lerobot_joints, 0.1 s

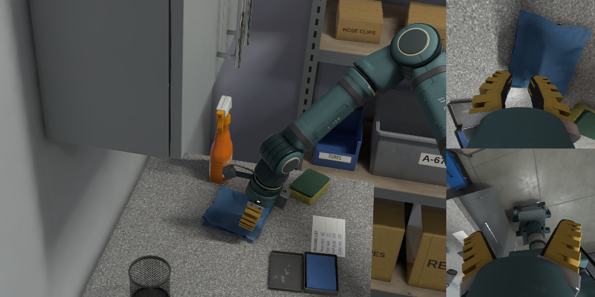R joints -43 37 -10 104 -14 52 44, 459 75 248, 0 0 -100, 0 -100 0, 87. L joints 15 58 -78 117 94 40 -51, 212 629 51, 1 26 -97, 100 0 1, 29. Torso joints 186. Camera -905 384 1058, 78 22 -59, 31 -95 5
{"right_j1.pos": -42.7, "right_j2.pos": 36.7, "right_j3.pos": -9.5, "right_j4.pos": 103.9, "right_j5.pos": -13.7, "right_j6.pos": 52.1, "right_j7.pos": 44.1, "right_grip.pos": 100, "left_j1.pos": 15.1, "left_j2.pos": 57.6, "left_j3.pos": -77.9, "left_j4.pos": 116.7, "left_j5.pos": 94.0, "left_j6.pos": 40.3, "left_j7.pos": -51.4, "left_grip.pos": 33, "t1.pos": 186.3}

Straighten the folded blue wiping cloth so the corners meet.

{"right_j1.pos": -42.7, "right_j2.pos": 36.7, "right_j3.pos": -9.5, "right_j4.pos": 103.9, "right_j5.pos": -13.7, "right_j6.pos": 52.1, "right_j7.pos": 44.1, "right_grip.pos": 100, "left_j1.pos": 18.8, "left_j2.pos": 57.7, "left_j3.pos": -77.2, "left_j4.pos": 110.7, "left_j5.pos": 80.9, "left_j6.pos": 47.9, "left_j7.pos": -42.6, "left_grip.pos": 31, "t1.pos": 186.2}
